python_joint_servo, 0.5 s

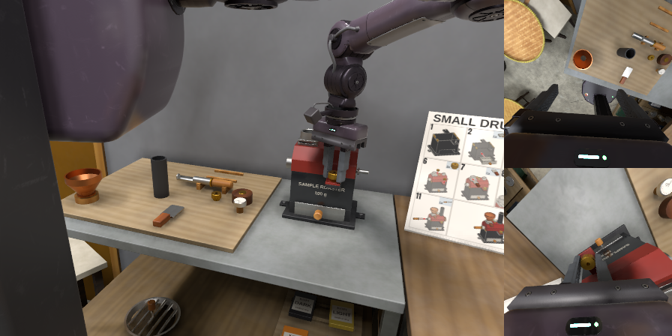R joints 88 78 -105 105 -74 -5 162, 404 -398 146, 0 0 -100, 71 71 0, 26. L joints 138 40 -130 109 -73 31 152, 462 211 353, 0 0 -100, 0 -100 0, 110. Torso joints 840. Base. Camera -337 -254 439, 93 5 -36, 7 -100 2
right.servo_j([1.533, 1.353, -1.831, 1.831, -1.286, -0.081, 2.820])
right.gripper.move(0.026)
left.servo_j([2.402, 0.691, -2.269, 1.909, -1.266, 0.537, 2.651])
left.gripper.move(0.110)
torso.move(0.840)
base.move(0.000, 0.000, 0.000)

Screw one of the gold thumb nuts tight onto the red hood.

right.servo_j([1.530, 1.353, -1.830, 1.833, -1.284, -0.083, 2.839])
right.gripper.move(0.037)
